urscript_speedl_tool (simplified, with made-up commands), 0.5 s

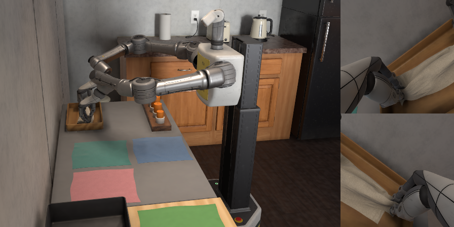R -467 814 2091, -1 100 0, -98 -1 -21, 0, tips 17 40 135, 26 55 136, 9 55 135, -11 52 132. L -416 814 1891, -1 100 -1, 98 2 21, 0, tips 17 -42 134, 26 -53 136, 4 -50 134, -11 -51 131. Base. Camera 853, 1 38 93, 100 -3 0

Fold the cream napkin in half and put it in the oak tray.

right: speedl(in_tool([0.000, 0.001, -0.045, 0.00, 0.00, 0.00]), a=5)
right: rq_move(255)
right: set_thumb([0.000, 0.000, 0.000])
right: set_index([0.000, 0.000, 0.000])
right: set_middle([0.000, 0.000, 0.000])
right: set_ring([0.000, 0.000, 0.000])
left: speedl(in_tool([0.000, -0.005, -0.046, 0.00, 0.00, 0.00]), a=5)
left: rq_move(255)
left: set_thumb([0.000, 0.000, 0.000])
left: set_index([0.000, 0.000, 0.000])
left: set_middle([0.000, 0.000, 0.000])
left: set_ring([0.000, 0.000, 0.000])
set_base([0.000, 0.000, 0.000])
